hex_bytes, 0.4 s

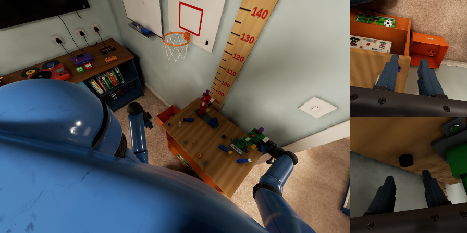R 581 820 304, -15 69 70, -98 0 -21, 48. L -178 719 382, 14 98 11, -64 0 76, 36. Base. Camera 1593, 0 85 53, 100 0 0

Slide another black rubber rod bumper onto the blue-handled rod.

8CC7FD9497708EC75C7CB8008008008008008009E3800800800
